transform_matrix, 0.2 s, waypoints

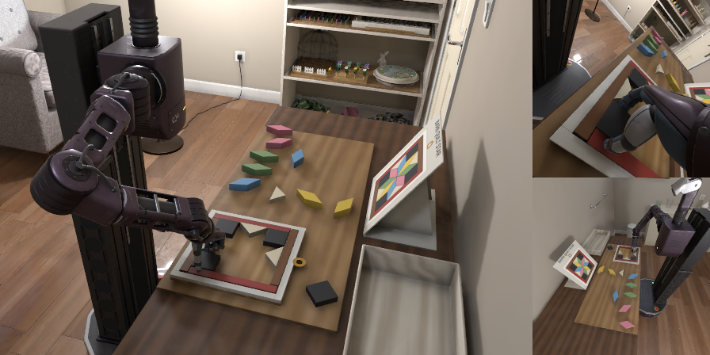R 261 -249 40, 1 -10 -99, 8 99 -10, 59, tips 12 4 104, 20 75 105, 5 75 105, -8 34 55, -18 33 49. Base. Camera 554 -1068 824, -15 83 -54, 98 20 3
matrix: -0.997 0.077 0.009 0.261 0.076 0.992 -0.103 -0.249 -0.017 -0.103 -0.995 0.040; gripper: 0.059; thumb: 0.012 0.004 0.104; index: 0.020 0.075 0.105; middle: 0.005 0.075 0.105; ring: -0.008 0.034 0.055; little: -0.018 0.033 0.049
base: 0.000 0.000 0.000

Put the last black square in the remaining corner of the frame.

matrix: -0.997 0.077 0.009 0.260 0.075 0.992 -0.103 -0.247 -0.017 -0.102 -0.995 0.051; gripper: 0.062; thumb: 0.013 0.001 0.104; index: 0.020 0.077 0.105; middle: 0.005 0.077 0.105
